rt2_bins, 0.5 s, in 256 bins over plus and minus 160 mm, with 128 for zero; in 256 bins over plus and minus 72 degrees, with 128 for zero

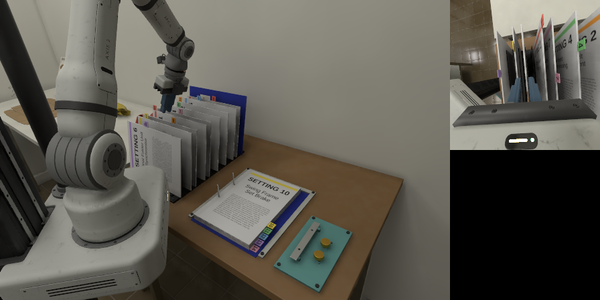R 173 470 255, -38 11 -92, 72 66 -22, 14. Base. Camera 280 -510 609, 8 87 -49, 99 -14 -8

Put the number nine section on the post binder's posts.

0 123 124 93 128 128 128 221 128 128 128
